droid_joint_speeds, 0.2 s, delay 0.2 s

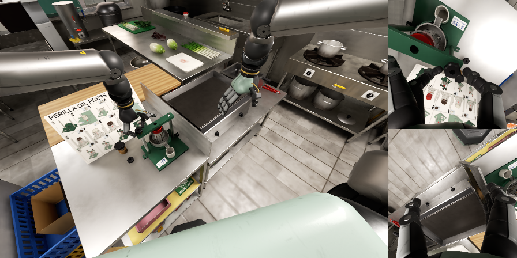R joints -41 138 42 107 -69 29 56, 514 -302 332, 0 0 -100, 0 100 0, 126, tips 0 -75 145, 23 74 147, 0 74 147, -23 74 147. L joints 108 21 -117 87 -72 18 116, 581 134 225, -1 1 -100, -78 62 2, 40, tips 0 30 145, 23 -102 129, 0 -28 147, -23 -102 129. Torso joints 855. Base. Camera 130 -19 726, 61 -15 -78, -24 -97 0

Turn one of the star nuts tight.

[-0.01, 0.00, 0.00, 0.00, 0.01, -0.02, 0.01, 0.00, 0.000, 0.000, 0.000, 0.000, 0.000, 0.000, 0.000, 0.000, 0.000, 0.000, 0.000, 0.000, 0.03, -0.02, -0.09, 0.00, 0.08, 0.03, 0.06, 0.78, 0.000, -0.009, 0.000, 0.000, 0.000, 0.000, 0.000, 0.010, 0.000, 0.000, 0.000, 0.000, 0.008, 0.000, 0.000, 0.00]
